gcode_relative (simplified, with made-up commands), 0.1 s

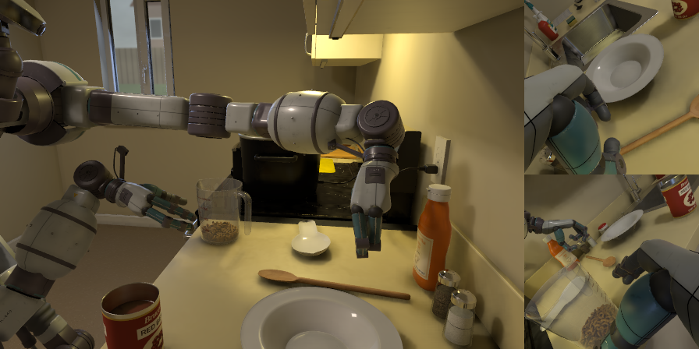R 502 79 76, 82 42 -39, 46 -89 0, 119, tips 21 -14 152, 30 130 154, 6 130 154. L 922 -98 85, 0 0 -100, 12 99 0, 16, tips 24 -33 133, 25 -84 136, 8 -54 93. Camera 820 -718 393, -14 96 -26, 99 15 0

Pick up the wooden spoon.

T2 G91 G1 X-1.1 Y-0.1 Z-13.0
